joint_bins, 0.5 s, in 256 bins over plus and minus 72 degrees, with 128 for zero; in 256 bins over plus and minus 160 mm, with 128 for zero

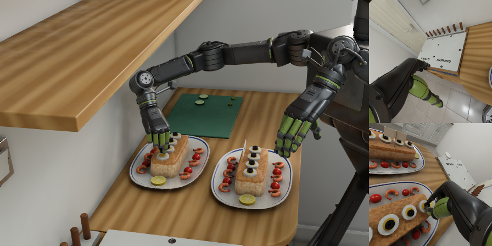R joints 71 56 -73 66 116 -79 -79, 514 -340 101, -1 0 -100, 11 99 0, 5, tips 16 31 125, 16 59 126, 7 44 69, -10 41 62, -21 40 56. L joints 97 52 -67 125 74 -99 69, 431 178 317, 0 0 -100, -100 0 0, 96, tips 15 12 123, 21 -106 124, 4 -106 125, -13 -107 122, -28 -104 102. Torso joints 434. Base. Camera 1171 916 858, -46 -78 -43, -85 52 -4

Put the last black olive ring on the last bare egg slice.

126 127 128 127 128 130 126 0 128 128 128 128 128 128 128 128 128 128 128 128 128 128 128 128 128 128 128 128 128 128 255 128 128 128 128 128 128 128 128 128 128 128 128 128 128 128 128 128 128 128
